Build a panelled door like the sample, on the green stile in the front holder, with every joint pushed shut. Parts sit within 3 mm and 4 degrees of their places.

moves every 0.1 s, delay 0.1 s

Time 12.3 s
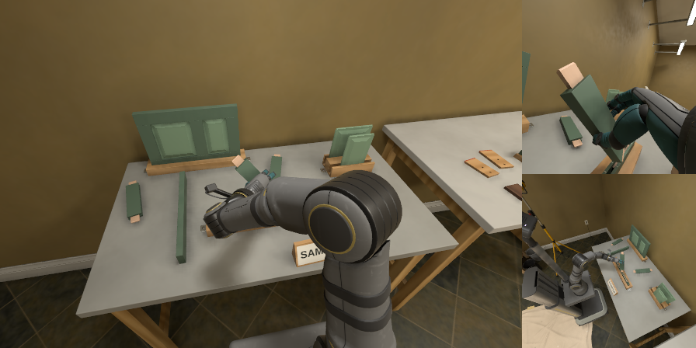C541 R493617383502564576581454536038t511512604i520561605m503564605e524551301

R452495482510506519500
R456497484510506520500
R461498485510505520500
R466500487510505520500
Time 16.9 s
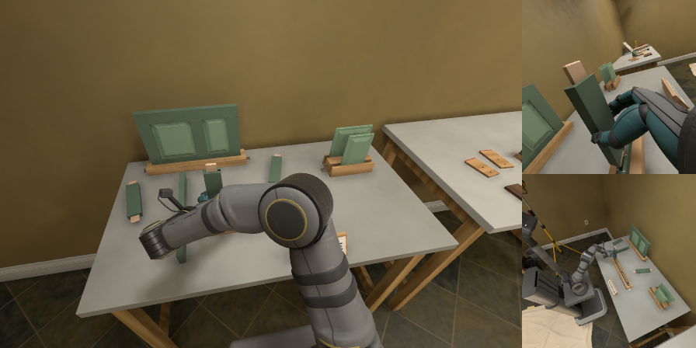C541 R467619374487540591599498515037t513513604i517562605m503564605e512561310

R501509499
hold
hold
hold
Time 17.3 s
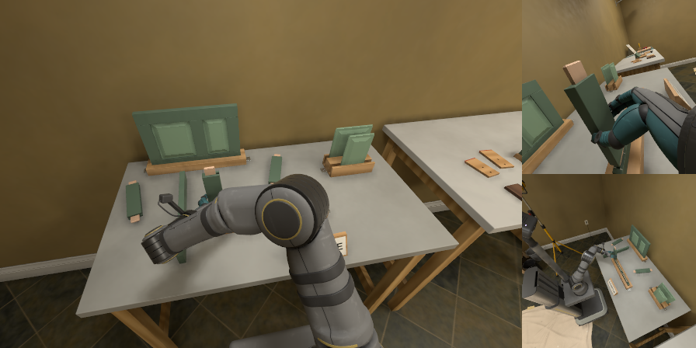C541 R467622374487540591599496516037t513513604i517562605m503564605e511562311

R500500499500501502500
R499501499500502503500
R499505499
R500510499
R501513499
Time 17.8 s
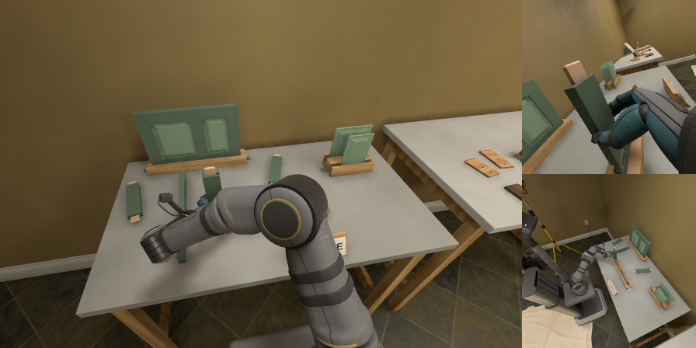C541 R467623374487540591599498514037t513513604i517562605m503564605e510563312

R501512499
R501508499
R501504499t501540485m501484494
hold
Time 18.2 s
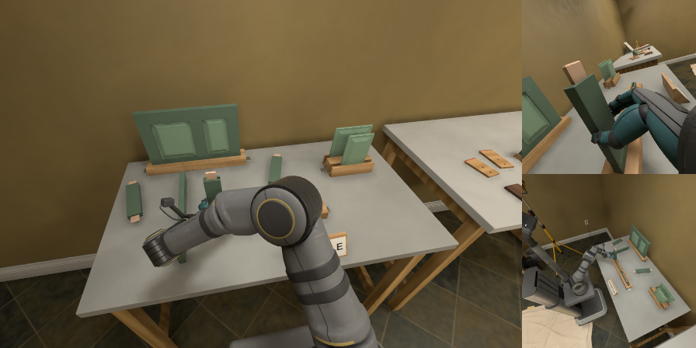C541 R467626374487540591599499514037t513513604i517562605m503564605e509564313

hold
Rt500522495i500487497m500491498
Rt501500500i500499500m499500500
Rt500499500i500501500m500501500
Rt500499500i500501500m500502500
Rt499499500i500502500m500502500
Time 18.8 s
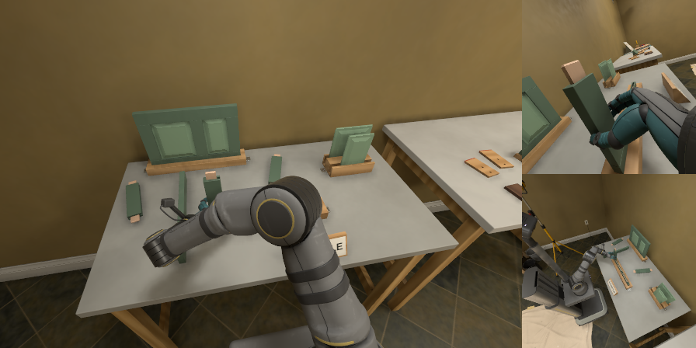C541 R467626374487540591599499514043t514510605i517564605m503566606e509565313

Rt499499500i499502500m500502500
Rt499493499i500508500m500507500
Ri500511500m500508500
Rt500496500i501507500m500505500
hold
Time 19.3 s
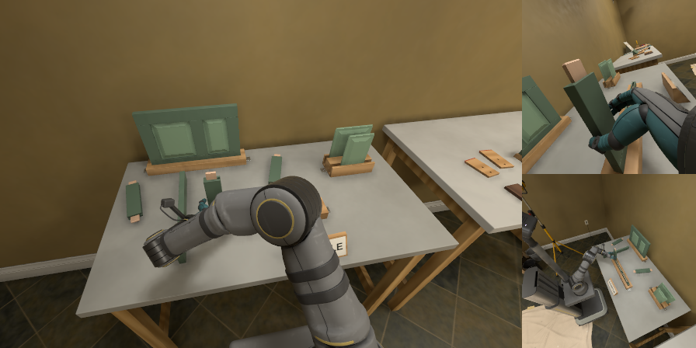C541 R467626374487540591599499514057t513504604i517574605m503573606e509565313

R502498493t500501501i500499500
R504493483
R507485474e508489492
R511478468t500501500
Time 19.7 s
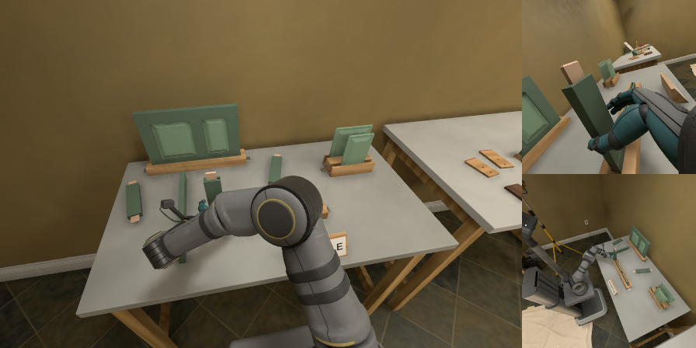C541 R467625370487540591599499515057t513504605i517574605m503574606e510562311

R521471473497502501500t500498500i500503500m500503500
R533464485494504501500
R544462501491506501500
R550464514490506500500
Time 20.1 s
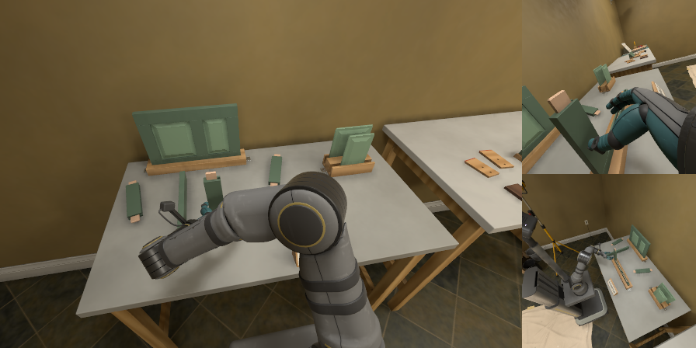C541 R475614363489544589599500512060t513503605i517576605m503576606e520551299

R552469523491505500500
R553475528492504500500
R554481532493504500500
R554486534493504500500
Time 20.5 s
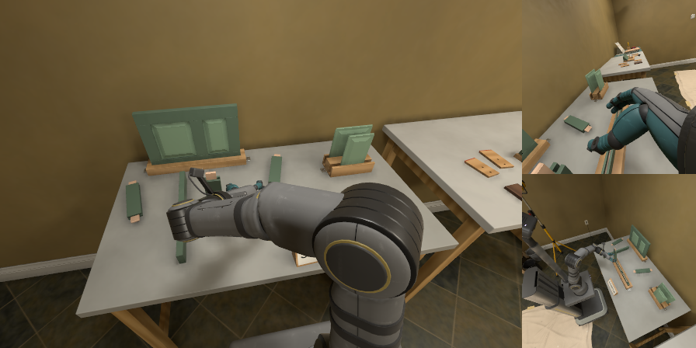C541 R494604371494553584600501506061t513503605i517576605m503576606e527545285

R554491536493504500500
R553497537494504500500
R553503538494504500500
R552508539494504500500
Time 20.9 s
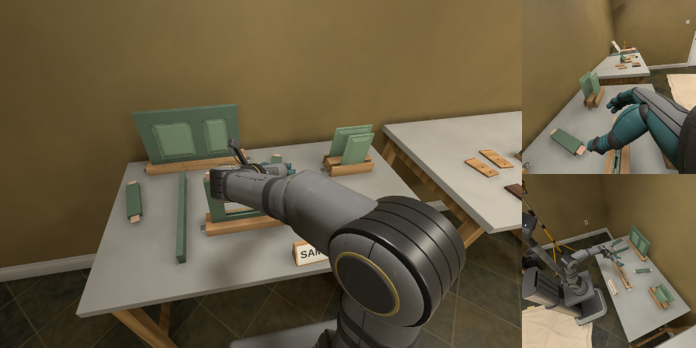C541 R512602384498560580600502501061t513503605i517576605m503576606e530545285

R551512539494504500500
R549517539494504500500
R548523538494504500500
R545528537494504500500e522523545
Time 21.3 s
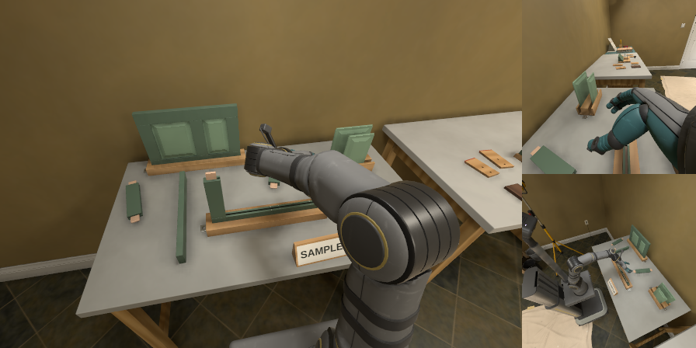C541 R530606398502567574600502496061t513503605i517576605m503576606e535549297

R543532536495504500500
R541537535495504500500
R538542533494504500500
R534547530494504499500
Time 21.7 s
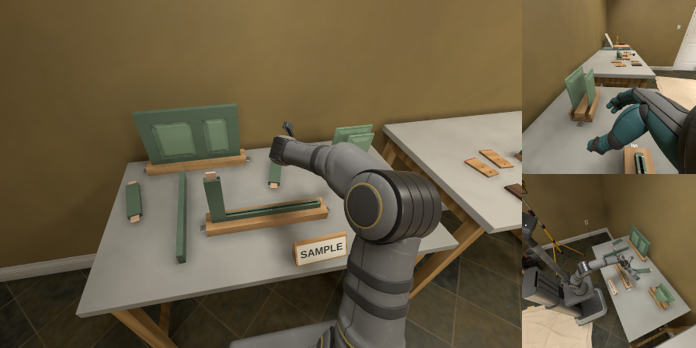C541 R546618411505572569600502491061t513503605i517576605m503576606e542558311

R530550526495503499500
R524553521497502499500
R517550515
R509542508
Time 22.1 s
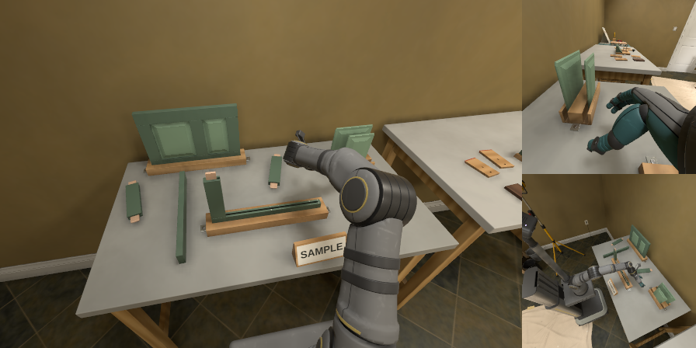C541 R556635420508576564599500487061t513503605i517576605m503576606e545570322

R504528503
R501514500
hold
hold
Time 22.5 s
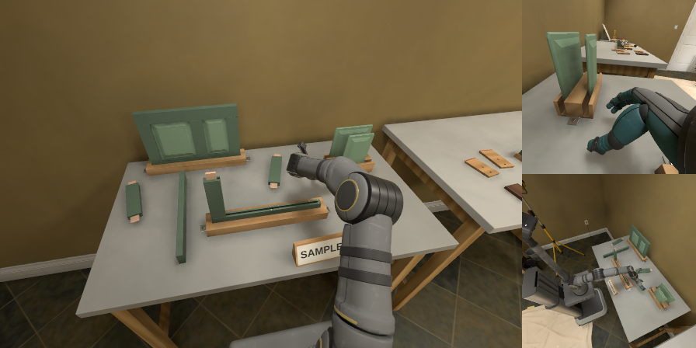C541 R558644422508576564599500487061t513503605i517576605m503576606e545574325

hold
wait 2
R499501498
hold
hold
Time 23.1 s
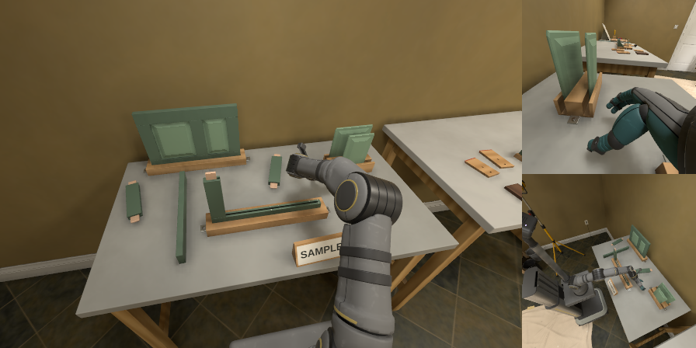C541 R557645422508576564599500487061t513503605i517576605m503576606e545574325

hold
hold
B504506501
B512517501
B520530500
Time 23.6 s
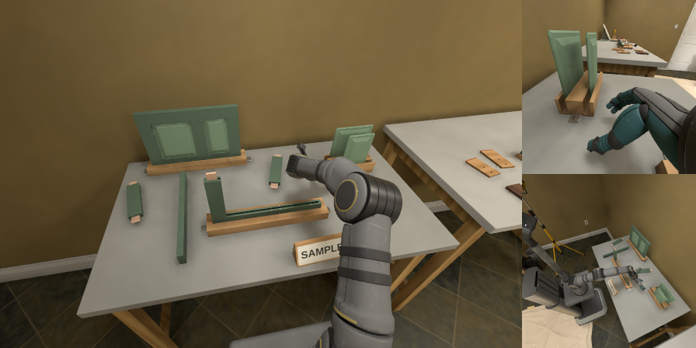C541 R557645422508576564599500487061t513503605i517576605m503576606e544574325

B527540500
B531547501
B533550501
B533549500
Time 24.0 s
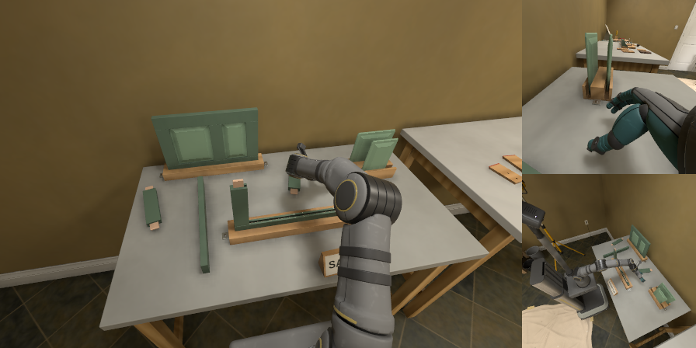C541 R558644423508576565599500487061t513503605i517576605m503576606e547574326

B530544500
B525537500
B518527501
R502499499 B510514500
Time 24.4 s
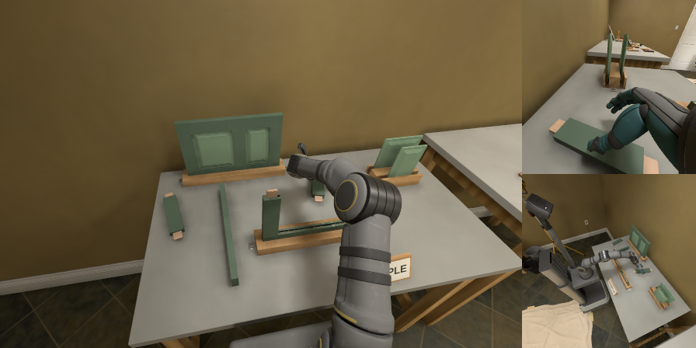C541 R559644423508576564599500487061t513503605i517576605m503576606e547574326

hold
hold
hold
hold
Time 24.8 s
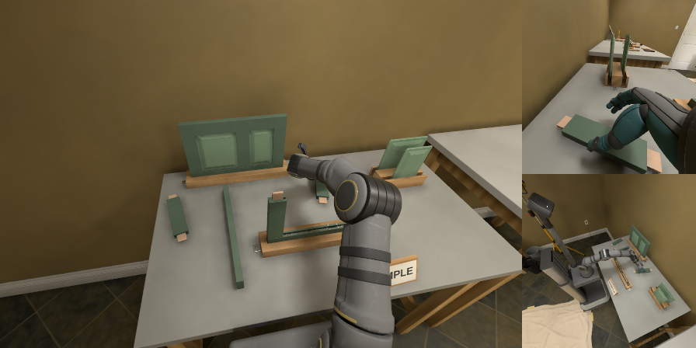C541 R559644423508576564599500487061t513503605i517576605m503576606e547574326

hold
R501501499t500499500
R501508499t500502500i500499500m500499500
R502516499t500508500i500495500m500497499
R502522499499500500500t500501500i501500500m500500499
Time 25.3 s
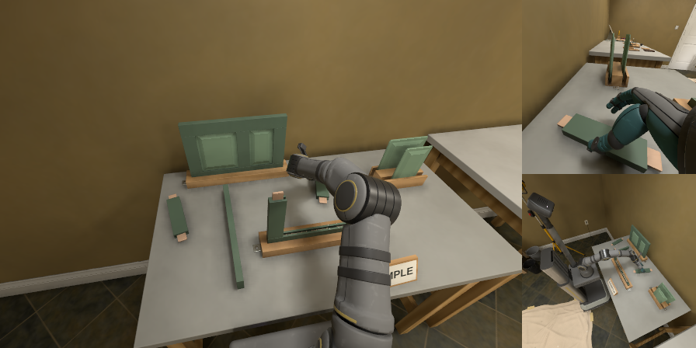C541 R558646423508576564599500487060t513503605i517576605m503576605e546575327

R502523499t501511500i500492500m500495500
R501521499t500498500i500501500m500500501
R501516499i500501500
R501509499m500501500
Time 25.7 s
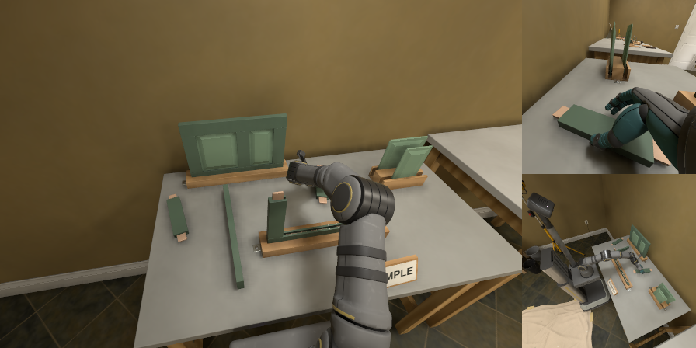C541 R559654423508577564599500487051t513509605i518572606m503573606e546579329

R501504499
hold
Rt500501500i500498500m500497500
Rt500503500i500496500m500495500
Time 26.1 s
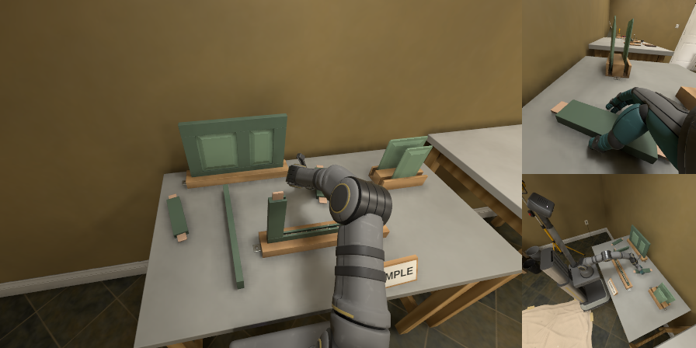C541 R559655423508577564599500487056t513505605i518574606m503573605e546580330

Rm500495500
Rt500503500i500496500m500495500
Rt500503500i500495500m500495500
Rt500503500m500495500
